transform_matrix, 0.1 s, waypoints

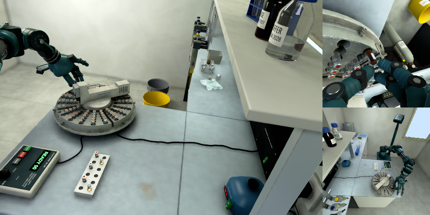R 835 57 1007, 45 -38 -81, 89 29 36, 1, tips 0 -12 144, 35 83 143, 12 10 146, -12 4 145, -35 83 143. Camera -46 -367 1525, 83 5 -55, 13 -99 11
matrix: -0.101 0.887 0.451 0.835 0.878 0.293 -0.379 0.057 -0.468 0.358 -0.808 1.007; gripper: 0.001; thumb: 0.000 -0.012 0.144; index: 0.035 0.083 0.143; middle: 0.012 0.010 0.146; ring: -0.012 0.004 0.145; little: -0.035 0.083 0.143

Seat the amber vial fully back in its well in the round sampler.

matrix: -0.076 0.868 0.491 0.831 0.861 0.306 -0.407 0.059 -0.504 0.391 -0.770 0.996; gripper: 0.000; thumb: 0.000 -0.009 0.143; index: 0.035 0.083 0.142; middle: 0.012 0.006 0.145; ring: -0.012 0.005 0.145; little: -0.035 0.083 0.142
